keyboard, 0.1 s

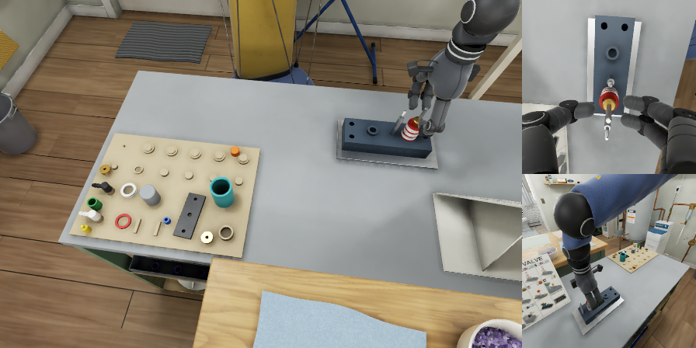R 366 580 471, 0 100 -2, 13 2 99, 39, tips 0 -32 159, 15 30 161, -15 29 160. Base. Camera 704, -2 88 48, 100 2 0

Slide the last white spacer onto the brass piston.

> a9 r15 s1
